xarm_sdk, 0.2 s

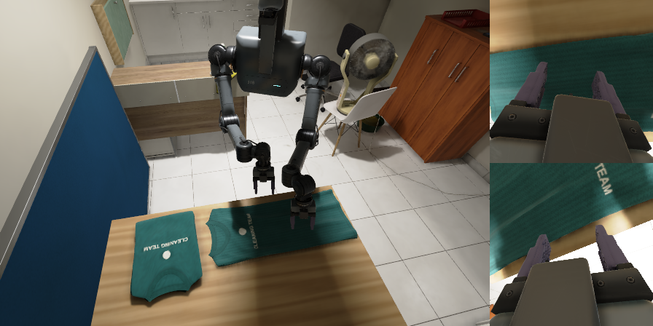R 526 101 914, 29 17 -94, 14 -98 -13, 69. L 663 290 914, 29 17 -94, 13 -98 -14, 69. Base. Camera 1181 156 1838, -65 -15 -75, -24 97 1
right.set_servo_cartesian([525.8, 101.2, 914.1, -172.1, -18.0, 5.5])
right.set_gripper_position(626)
left.set_servo_cartesian([663.2, 290.2, 914.0, -171.8, -17.8, 5.3])
left.set_gripper_position(623)
base.move(0.0, 0.0, 0.0)

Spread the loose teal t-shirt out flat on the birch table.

right.set_servo_cartesian([525.8, 130.5, 915.2, -175.1, -16.7, 12.9])
left.set_servo_cartesian([681.1, 280.3, 916.1, -175.3, -16.4, 12.8])
base.move(0.0, -0.1, 0.0)
